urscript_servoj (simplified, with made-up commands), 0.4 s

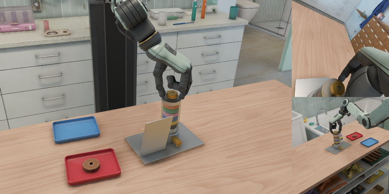R joints 9 45 57 35 -89 -70, 764 13 1025, 0 0 -100, 44 90 0, 22, tips 20 27 148, 20 85 150, 8 52 89, -13 48 80. Torso joints 769. Camera 1489 -292 1438, -84 26 -48, 28 96 3
servoj([0.1623, 0.7850, 0.9868, 0.6141, -1.5591, -1.2154])
rq_move(205)
set_thumb([0.020, 0.027, 0.148])
set_index([0.020, 0.085, 0.150])
set_middle([0.008, 0.052, 0.089])
set_ring([-0.013, 0.048, 0.080])
set_torso([0.769])

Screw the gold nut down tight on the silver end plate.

servoj([0.1603, 0.9286, 0.7082, 0.6460, -1.6175, -1.5251])
rq_move(206)
set_index([0.019, 0.084, 0.150])
set_middle([0.008, 0.052, 0.090])
set_ring([-0.013, 0.048, 0.079])
